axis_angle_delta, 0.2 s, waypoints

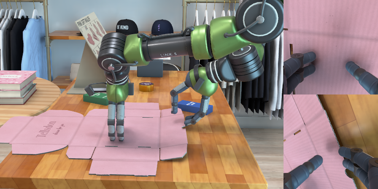R 310 -40 42, 46 -18 -87, -82 30 -49, 29, tips 0 -22 145, 12 21 147, -12 27 148. L 483 49 19, 1 1 -100, 0 -100 -1, 49, tips 0 33 145, 12 -32 147, -12 -32 146. Base. Camera 370 1125 422, 4 -96 -27, -100 -5 0

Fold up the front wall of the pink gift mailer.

right position: 0.5 0.1 1.1; rotation: 0.88 0.35 0.31 1.0; gripper: 1.3; thumb: 0.0 0.0 0.0; index: 0.0 0.0 -0.1; middle: 0.0 -1.6 -0.4
left position: -0.2 0.1 -1.2; rotation: 0.67 0.74 0.08 0.4; gripper: 6.3; thumb: 0.0 1.0 0.2; index: 0.0 -0.2 0.1; middle: 0.0 -0.3 0.1
base: 0.0 0.0 0.0
